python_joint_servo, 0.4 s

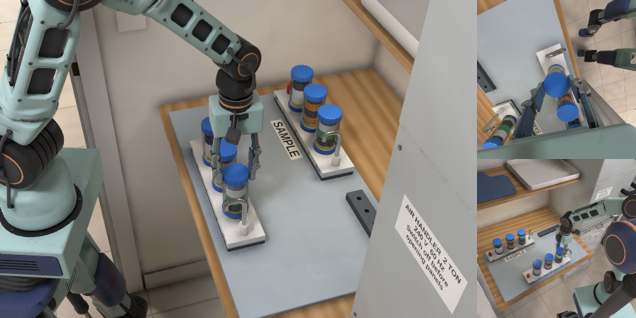R joints 14 20 43 124 -20 43 -64, 381 155 164, 0 0 -100, -96 -27 0, 56. Torso joints 424. Base. Camera 430 -692 989, -4 73 -68, 100 6 1
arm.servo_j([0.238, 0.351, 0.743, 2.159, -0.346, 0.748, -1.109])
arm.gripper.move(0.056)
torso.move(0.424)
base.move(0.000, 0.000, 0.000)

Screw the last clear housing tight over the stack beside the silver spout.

arm.servo_j([0.049, 0.312, 0.530, 2.158, -0.241, 0.729, -0.300])
arm.gripper.move(0.052)
